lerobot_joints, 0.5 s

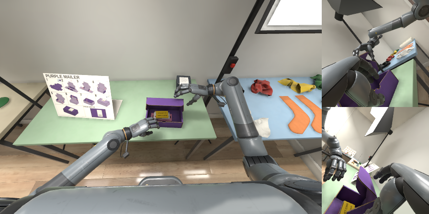R joints 15 30 1 102 101 -81 -56, 532 -136 208, 4 63 -78, 17 76 62, 86, tips 16 -4 123, 28 98 125, 6 98 125, -17 98 121. L joints -13 47 -32 132 76 -21 -48, 399 32 107, 31 -56 -76, -37 67 -65, 37, tips 17 -20 124, 26 -74 125, 6 -74 125, -15 -74 121. Torso joints 654. Base. Head -1 52. Camera 125 -1 662, 62 -2 -79, -2 -100 0
{"right_j1.pos": 15.1, "right_j2.pos": 29.5, "right_j3.pos": 1.3, "right_j4.pos": 101.6, "right_j5.pos": 101.3, "right_j6.pos": -80.7, "right_j7.pos": -56.4, "right_grip.pos": 89, "right_thumb_x.pos": 16.5, "right_thumb_y.pos": -4.1, "right_thumb_z.pos": 123.5, "right_index_x.pos": 28.3, "right_index_y.pos": 98.0, "right_index_z.pos": 124.9, "right_middle_x.pos": 5.6, "right_middle_y.pos": 98.1, "right_middle_z.pos": 124.7, "right_ring_x.pos": -17.1, "right_ring_y.pos": 97.5, "right_ring_z.pos": 121.3, "left_j1.pos": -12.9, "left_j2.pos": 46.5, "left_j3.pos": -31.9, "left_j4.pos": 131.8, "left_j5.pos": 76.2, "left_j6.pos": -21.1, "left_j7.pos": -48.1, "left_grip.pos": 39, "left_thumb_x.pos": 16.8, "left_thumb_y.pos": -19.8, "left_thumb_z.pos": 123.6, "left_index_x.pos": 26.0, "left_index_y.pos": -73.7, "left_index_z.pos": 124.7, "left_middle_x.pos": 5.6, "left_middle_y.pos": -73.9, "left_middle_z.pos": 124.6, "left_ring_x.pos": -15.0, "left_ring_y.pos": -73.9, "left_ring_z.pos": 121.1, "t1.pos": 654.1, "forward.pos": 0.0, "left.pos": 0.0, "turn_left.pos": 0.0, "pan.pos": -1.4, "tilt.pos": 52.0}

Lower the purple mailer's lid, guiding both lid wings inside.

{"right_j1.pos": 15.2, "right_j2.pos": 29.5, "right_j3.pos": 1.2, "right_j4.pos": 101.5, "right_j5.pos": 101.3, "right_j6.pos": -80.8, "right_j7.pos": -56.4, "right_grip.pos": 89, "right_thumb_x.pos": 16.6, "right_thumb_y.pos": -3.9, "right_thumb_z.pos": 123.5, "right_index_x.pos": 28.1, "right_index_y.pos": 97.9, "right_index_z.pos": 124.9, "right_middle_x.pos": 5.6, "right_middle_y.pos": 98.2, "right_middle_z.pos": 124.7, "right_ring_x.pos": -17.0, "right_ring_y.pos": 97.7, "right_ring_z.pos": 121.3, "left_j1.pos": -11.6, "left_j2.pos": 53.8, "left_j3.pos": -18.7, "left_j4.pos": 130.4, "left_j5.pos": 105.0, "left_j6.pos": -32.9, "left_j7.pos": -63.1, "left_grip.pos": 54, "left_thumb_x.pos": 16.8, "left_thumb_y.pos": -13.4, "left_thumb_z.pos": 123.7, "left_index_x.pos": 26.4, "left_index_y.pos": -79.4, "left_index_z.pos": 124.7, "left_middle_x.pos": 5.6, "left_middle_y.pos": -79.7, "left_middle_z.pos": 124.7, "left_ring_x.pos": -15.4, "left_ring_y.pos": -79.6, "left_ring_z.pos": 121.1, "t1.pos": 654.1, "forward.pos": 0.0, "left.pos": 0.0, "turn_left.pos": 0.0, "pan.pos": -1.6, "tilt.pos": 52.0}
